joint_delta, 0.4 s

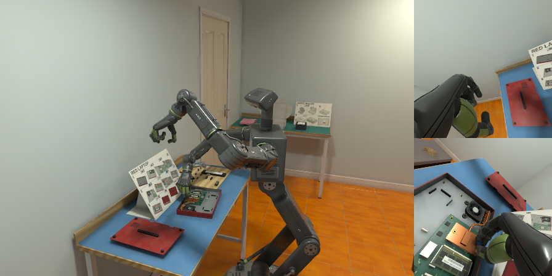R joints 73 35 -96 91 -83 42 144, 465 -50 49, 0 0 -100, 13 99 0, 4, tips 15 36 125, 24 56 125, 6 54 126, -10 43 58, -22 41 53. L joints 125 59 -81 88 86 -99 32, 482 358 504, -1 1 -100, -100 -9 1, 18, tips 17 -23 106, 17 -70 108, 6 -43 74, -10 -40 66, -22 -39 60. Torso joints 448. Base. Camera 176 1491 877, 10 -95 -29, -99 -11 0

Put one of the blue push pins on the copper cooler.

R497496500494500499497496t500507498i499499500m500495498r500500500l500500500 L500500500500500500500501t500500501i500500500m500500500r500500500l500500500
